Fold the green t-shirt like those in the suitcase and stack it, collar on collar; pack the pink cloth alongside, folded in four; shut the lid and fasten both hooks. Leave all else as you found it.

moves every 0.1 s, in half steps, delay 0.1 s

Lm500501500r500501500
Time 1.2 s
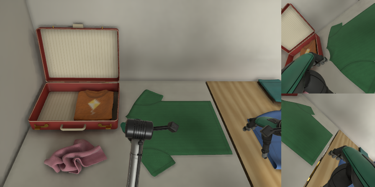C540 R607655370500600499485501599096t515488623i521606624m504606625r487607622l472604602e687637323 L503661371500600500515500401096t515512623i521394624m504394625r487393622l472396602e499665282

R499500502t500506501i500494501m500494500r500494500l500496502 L502498500t500494501i500506501m500506500r500506500l500504502
R497500505t500511501i500489501m500488500r500488500l500491504 L505498497t500489501i500511501m500512500r500512500l500509504
R496498509500502500500t500511501i500488501m500488500r500488500 L509496496500502500500t500488501i500512501m500512500r500512500
R495498512t500512500i500488500m500488500r500488500 L513496493t500487500i500512500m500512500r500512500
R492500516500502500500t500512500i500489500m500488500r500488500l501495503 L517494492500502500500t500488500i500511500m500512500r500512500l501505503
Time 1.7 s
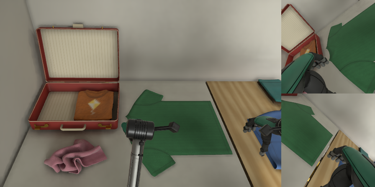C540 R607655371500600499486501599083t515498624i521595626m504596625r488596622l472597606e687637324 L504661370500600500514500401082t515502624i521405626m504404625r487404622l472403606e499666282

R490500519500504500500t500512500i500489500m500488500r500488500l501491503 L519494491500504500500t500488500i500511500m500512500r500512500l501510503
R491500521t500513500i500489500m500488500r500488500l501486503 L520494491500504500500t500487500i500511500m500512500r500512500l501514503
R489500521502504500500t500511500i500489500m500488500r500488500l500484501 L520494491500504500500t500489500i500512500m500512500r500512500l500515501
R491498521t500510500i500489500m500489500r500489500l500488500 L520492491t500501500i500501500m500501500r500505500l500508500
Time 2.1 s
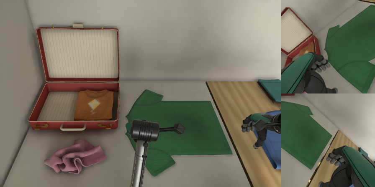C540 R605655375500600499488501599054t515512624i521581626m504581625r488581622l473587609e683637326 L507660369499600500512500401054t515487624i521419626m504419625r488419622l473414609e499666282

R491498521500504502500t500507500i500494500m500495500r500495500l500496500 L520492489500504500500t501490498i500506499m500503499r500505500l500506500
R491498521500504502500t500502500i500496500m500496500r500497500l500496500 L520494489t500499500i500503500m500503500l500501500
R488500519t500503500 L520494491500504500500t500496500l500503500
R488500519502504500500t500504499i500496499m500497499 L520492491500504498500t500495500i500503500m500502500
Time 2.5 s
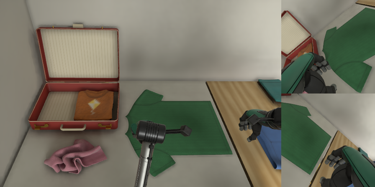C540 R602655379500600499491501600035t515522624i521571626m504572625r488572622l473576609e680637328 L512658367499600500510500400038t516479624i521426625m504425625r488427622l473424609e500667282

R491500521t500502500i500499500m500499500 L520492491500504498500t501480496i500511498m500504499
R491498521500504500500i500501500 L520492491t500497500i500502500m500501500
R491498521500504500500m500501500 L520494491500504500500t499505501i500497500
R490498519i500501500 L519494491t499511502
